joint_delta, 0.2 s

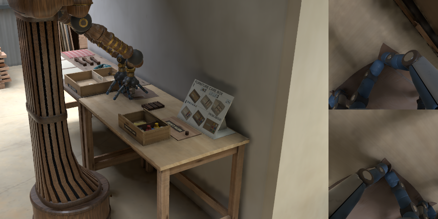R joints 9 54 -100 73 56 -72 -17, 594 98 870, 0 0 -100, 1 100 0, 0, tips 0 -2 180, 145 0 158, 0 18 178, -144 0 159. L joints 49 66 -123 90 62 -60 -34, 600 256 868, 0 0 -100, -1 100 0, 1, tips 0 8 177, 137 0 165, 0 -12 177, -133 0 168. Torso joints 599. Base. Camera -839 -2603 2045, 50 77 -39, 84 -54 1

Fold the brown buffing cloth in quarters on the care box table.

R498499501497501502499499t500504495i492500506m500490496r510500508 L500500500500500500500499t500496497i492500505m500507496r503500502 B500500500
